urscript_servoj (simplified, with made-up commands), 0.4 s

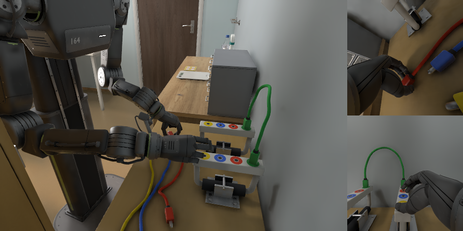R joints -1 15 -11 100 56 -21 1, 540 -108 918, 44 70 -57, 87 -16 47, 34, tips 13 16 104, 20 62 105, 5 62 105, -8 34 55, -18 33 50. L joints -14 -4 -29 105 -46 -81 58, 361 101 775, -7 12 -99, -85 -53 -1, 24, tips 13 -21 104, 20 -57 105, 5 -58 105, -9 -33 56, -18 -33 50. Torso joints 800. Base. Camera 639 -521 1246, -34 80 -49, 92 40 0
right: servoj([-0.0116, 0.2617, -0.1976, 1.7464, 0.9840, -0.3742, 0.0241])
right: rq_move(149)
right: set_thumb([0.013, 0.016, 0.104])
right: set_index([0.020, 0.062, 0.105])
right: set_middle([0.005, 0.062, 0.105])
right: set_ring([-0.008, 0.034, 0.055])
right: set_little([-0.018, 0.033, 0.050])
left: servoj([-0.2359, -0.0676, -0.5016, 1.8240, -0.7968, -1.4065, 1.0060])
left: rq_move(180)
left: set_thumb([0.013, -0.021, 0.104])
left: set_index([0.020, -0.057, 0.105])
left: set_middle([0.005, -0.058, 0.105])
left: set_ring([-0.009, -0.033, 0.056])
left: set_little([-0.018, -0.033, 0.050])
set_torso([0.800])
set_base([0.000, 0.000, 0.0000])

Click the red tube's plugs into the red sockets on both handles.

right: servoj([-0.2128, 0.2053, -0.1299, 1.9698, 0.4932, -0.5097, 0.1003])
left: servoj([-0.2464, 0.0077, -0.5306, 1.8949, -0.7318, -1.3673, 0.9601])
left: rq_move(210)
left: set_thumb([0.013, -0.024, 0.104])
left: set_index([0.020, -0.053, 0.105])
left: set_middle([0.005, -0.051, 0.105])
left: set_little([-0.018, -0.033, 0.049])
set_base([0.000, 0.000, -0.0001])
